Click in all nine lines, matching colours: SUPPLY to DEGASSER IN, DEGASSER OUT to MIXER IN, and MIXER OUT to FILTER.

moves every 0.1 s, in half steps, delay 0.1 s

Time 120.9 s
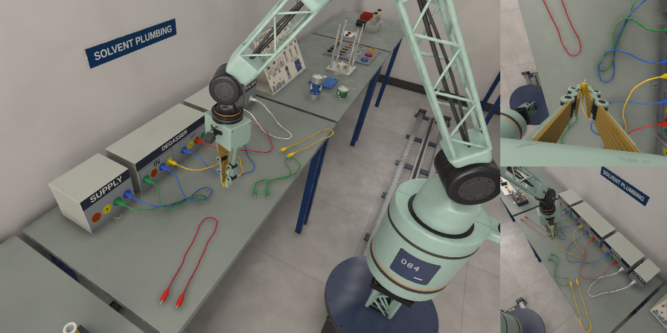C540 R484683447501600500440501580012e563515435

R403502453500546504500
R404504455500546504500
R405504454498544505500
R403502453498546505500
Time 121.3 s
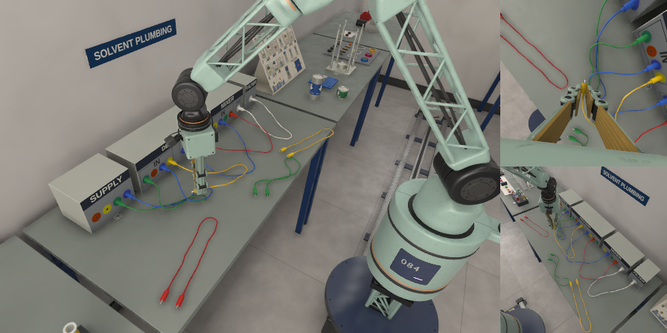C540 R463683437502600501472500596012e551525430

R403502453498546505500
R403504453500546504500
R404504455500546504500
R404502455500546504500
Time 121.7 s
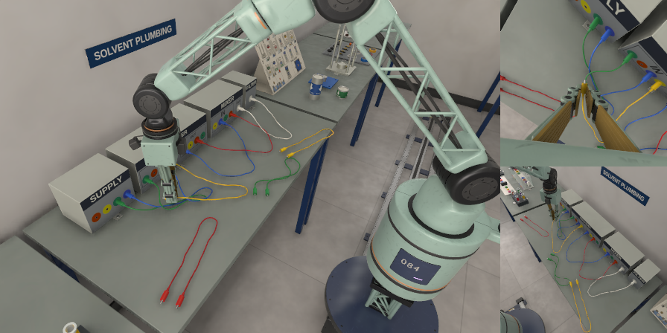C540 R442683427502600501507499600012e539537424

R404502455500544504500
R406504456498544505500
R412506459498540505500
R424512474498532505500
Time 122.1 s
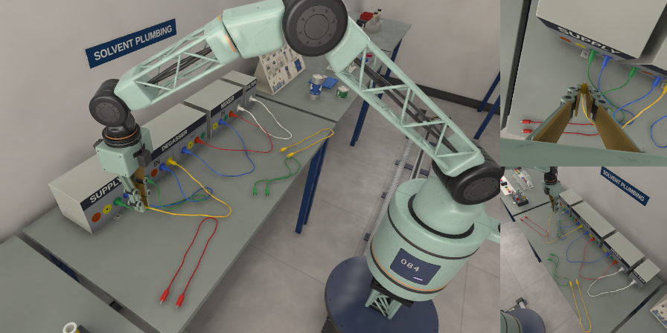C540 R421683417502600501540498592012e526553419

R438522489500522504500
R452532505
R462536513498502505500
R475526514
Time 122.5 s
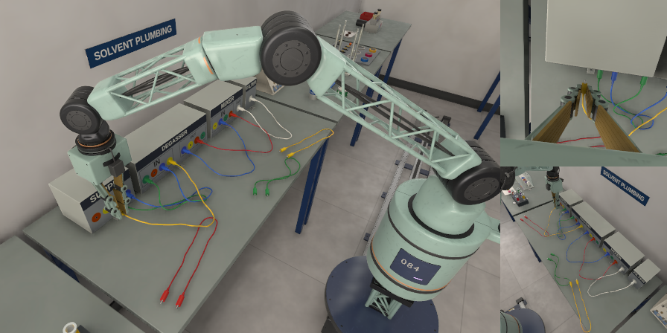C540 R409688416501600501552499585012e518565419

R488514508499500503500
R495506504
R497504504
hold
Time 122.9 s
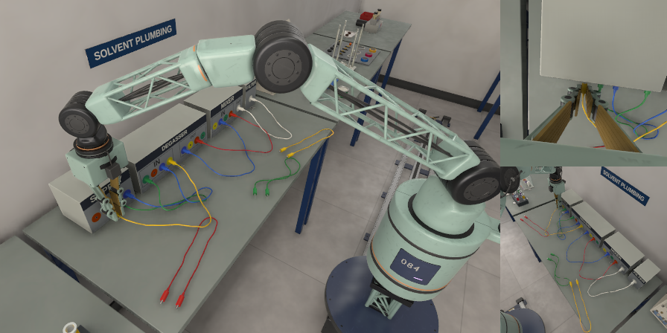C540 R406690418500600500552500585012e517567420

hold
hold
R495500503
R489502505
